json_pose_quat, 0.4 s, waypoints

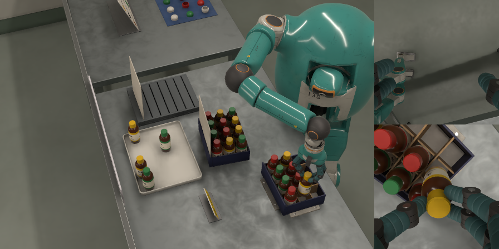R 495 -56 172, 1 -1 -100, 29 96 0, 15, tips 0 -17 145, 12 16 146, -12 15 147. L 296 483 287, 0 0 -100, 100 9 0, 90, tips 0 54 146, 12 -53 147, -12 -53 147. Base. Camera 1572 -209 1619, -64 -15 -75, -18 98 -4
{"right": {"position": [0.495, -0.056, 0.172], "rotation": [0.004, 0.146, 0.989, -0.002], "gripper": 0.015, "thumb": [0.000, -0.017, 0.145], "index": [0.012, 0.016, 0.146], "middle": [-0.012, 0.015, 0.147]}, "left": {"position": [0.296, 0.483, 0.287], "rotation": [0.001, -0.674, -0.738, 0.002], "gripper": 0.090, "thumb": [0.000, 0.054, 0.146], "index": [0.012, -0.053, 0.147], "middle": [-0.012, -0.053, 0.147]}, "base": [0.000, 0.000, 0.000]}

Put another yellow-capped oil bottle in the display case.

{"right": {"position": [0.495, -0.058, 0.163], "rotation": [0.005, 0.146, 0.989, 0.008], "gripper": 0.000, "thumb": [0.000, -0.001, 0.138], "index": [0.012, 0.003, 0.142], "middle": [-0.012, 0.002, 0.142]}}
